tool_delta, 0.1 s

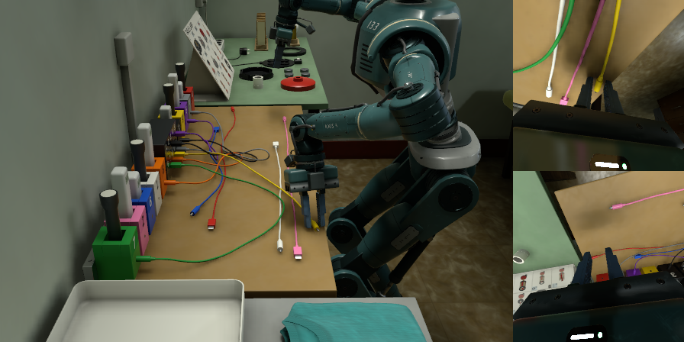R 59 458 1777, -22 98 0, 1 1 -100, 26. L 117 623 1033, 7 94 -34, 97 1 23, 21. Base. Camera 638, -1 43 90, 100 2 0

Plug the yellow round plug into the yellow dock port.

R500500500 L501499503500500500499 B500500500
